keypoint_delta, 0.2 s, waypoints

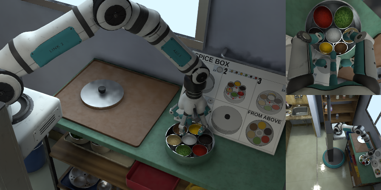R 182 996 994, 0 100 0, -61 0 79, 45, tips 0 -53 147, 50 -16 146, 16 22 108, -7 9 148, -26 -8 108. Base. Camera 1101, 0 65 76, 100 0 0

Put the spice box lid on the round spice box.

R500500500521500473479500527t500482503i517494503m512516531r478530508l481494531 B500500500
